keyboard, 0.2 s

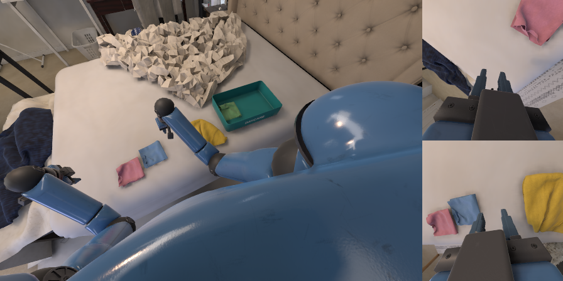R -228 639 415, -20 96 18, 88 10 47, 38. L -612 628 151, -29 93 23, 67 37 -64, 28. Base. Camera 809, 0 88 48, 100 0 0

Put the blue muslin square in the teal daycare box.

R> a13 f12 s11 k1
